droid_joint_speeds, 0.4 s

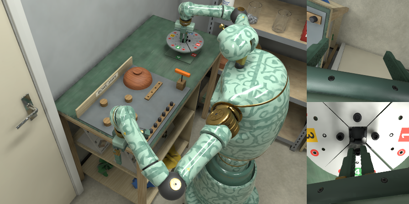R joints 108 75 -94 96 128 -112 -38, 485 -459 114, 0 0 -100, -99 -10 0, 12. L joints 65 75 -33 113 151 -149 95, 422 420 169, -1 0 -100, -1 100 0, 110. Torso joints 244. Base. Camera 74 994 1178, 26 -63 -74, -92 -40 2

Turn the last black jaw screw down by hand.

[0.17, -0.01, -0.22, -0.01, -0.01, 0.09, 1.93, 1.00, -0.02, -0.01, 0.01, 0.00, -0.02, 0.01, -0.01, 0.00, 0.004, 0.000, 0.000, 0.000]
